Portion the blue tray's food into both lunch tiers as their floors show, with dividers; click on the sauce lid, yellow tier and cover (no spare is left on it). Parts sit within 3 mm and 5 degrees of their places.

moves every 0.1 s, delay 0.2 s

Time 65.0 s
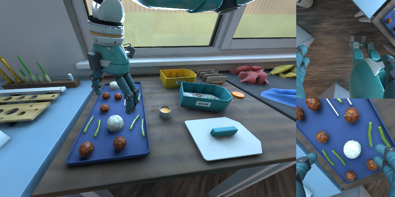C535 R474542312482598509588520457112t500435646i512564647m488564647e551481339 L424461221500600500570500571126t500575645i512426647m488426647e404424152 E454536

hold
R500500500
hold
R501501500
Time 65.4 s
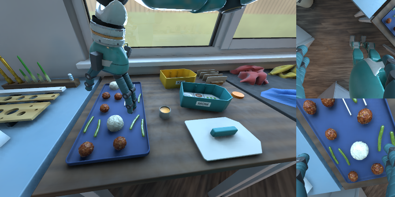C535 R471541313476596510590526465126t500425645i512574647m488574647e553480339 L424461221500600500570500571126t500575645i512426647m488426647e404424152 E454536

R501509503499500500500
R501518506
R502523506
R501523503
R500518501
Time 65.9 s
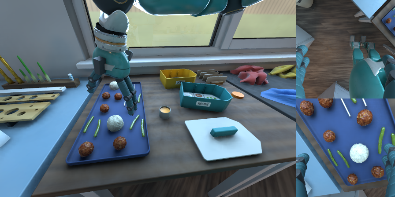C535 R472545314476597509590526465126t500425645i512574647m488574647e554482339 L424461221500600500570500571126t500575645i512426647m488426647e404424152 E454536

R500513500
R500509500
R500507500
R497504501
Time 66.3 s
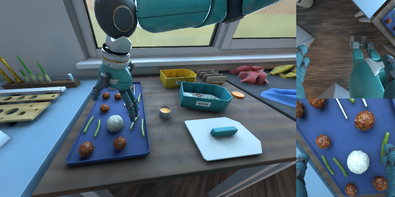C535 R472553315476597509590526465126t500425645i512574647m488574647e555486338 L424461221500600500570500571126t500575645i512426647m488426647e404424152 E454536

R493501503
R491499503
R490500503
R491500504
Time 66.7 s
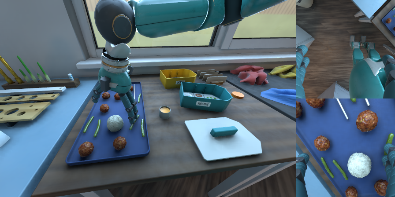C535 R471555316476597509590526465126t500425645i512574647m488574647e553487338 L424461221500600500570500571126t500575645i512426647m488426647e404424152 E454536

R492500504
R494500502
hold
hold
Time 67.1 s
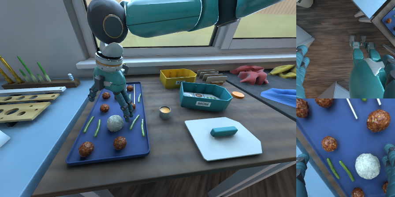C535 R467555317476597509590526465126t500425645i512574647m488574647e550488338 L424461221500600500570500571126t500575645i512426647m488426647e404424152 E454536

hold
R501496500
R500491500
R500484501
R500480500
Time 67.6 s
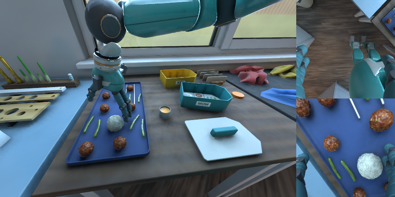C535 R466555317476597509590526465126t500425645i512574647m488574647e550487338 L424461221500600500570500571126t500575645i512426647m488426647e404424152 E454536

R500476500
R501477500499500499500t500505500i500496500m500496500
R506486498498500496500t500512500i500488500m500488500
R511496495498500493500t500512500
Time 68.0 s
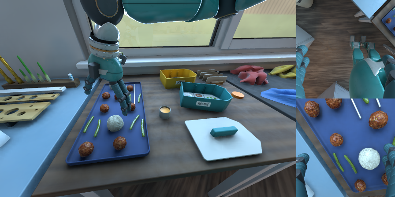C535 R466546317475596509590526465126t500425645i512574647m488574647e550483339 L424461221500600500570500571126t500575645i512426647m488426647e404424152 E454536

R514501494497500491500t500510499i500490499m500490499
R514501493497500491500t500507500i500490500m500490500
R514502493497500492500t500506500i500489500m500489500
R514502493497500492500t500505500i500488500m500488500
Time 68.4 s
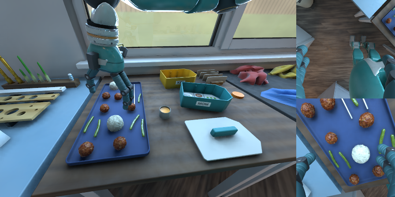C535 R471543316484599506592517464107t500438646i512562647m488562647e549480339 L424461221500600500570500571126t500575645i512426647m488426647e404424152 E454536

R515502494497500491500t500506500i500489500m500489500
R514502494497500491500t500507500i500489496m500489496
R513504495496500491500t500508500i500488491m500488491
R511506495496500492500t500508500i500487486m500487486
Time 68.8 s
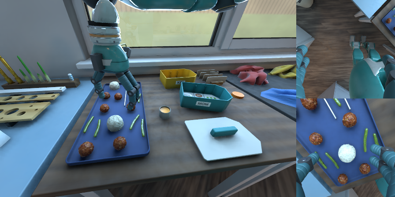C535 R477544313496600501593504464087t500445646i512549647m488549647e548480339 L424461221500600500570500571126t500575645i512426647m488426647e404424152 E454536

R508510497497500493500t500509496i500489487m500489487
R505513498498500494500t500509493i500490492m500490492
R502509499t500509490i500490497m500490497
Rt500512487i500490499m500490499
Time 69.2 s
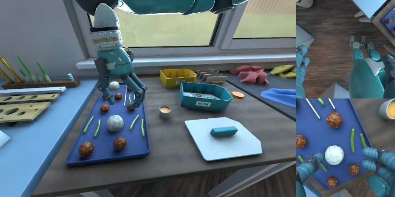C535 R482546310508600496593491464062t500454645i512533634m488533634e547481339 L424461221500600500570500571126t500575645i512426647m488426647e404424152 E454536

Rt500510490i500489499m500489499
Rt500508494i500494500m500494500
Rt500506498i500495500m500495500
Rt500505500
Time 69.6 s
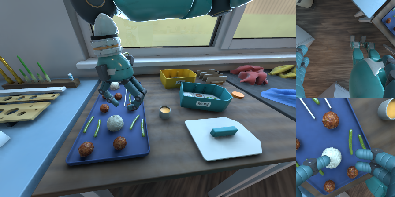C535 R483549310511599495593488464036t500468632i512521631m488522631e546482338 L424461221500600500570500571126t500575645i512426647m488426647e404424152 E454536

Rt500499500i500507500m500507500
R498493501501500503500t500492504i500520507m500520507
R495484501503500508500t500487511i500527516m500527516
R486483503506500515500t500477515i500529514m500529514
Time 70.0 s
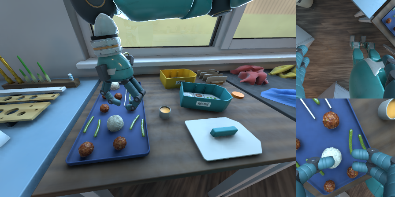C535 R483549310511599495593488464027t500474630i512518631m488518631e546482338 L424461221500600500570500571126t500575645i512426647m488426647e404424152 E454536

R477488504509499521500t500473511i500525508m500525508
R478493504508499520500t500470506i500525503m500525503
R483496503505500515500t500474501i500519501m500519501
R490498502503500509500t500483500i500517500m500517500
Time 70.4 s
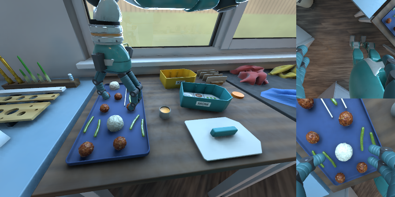C535 R476542312491599504593510464082t500451644i512550646m488550646e550480339 L424461221500600500570500571126t500575645i512426647m488426647e404424152 E454536

hold
hold
hold
R501509504
